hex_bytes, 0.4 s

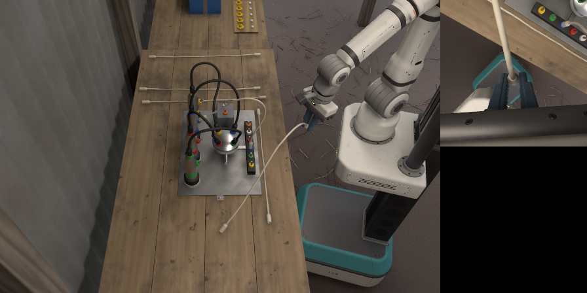R 283 945 858, -15 99 -4, -57 -6 82, 14. Base. Camera 2057, 0 77 63, 100 0 0

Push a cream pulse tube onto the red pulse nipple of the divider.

7BABF9A4683CAFD981FFF800800800
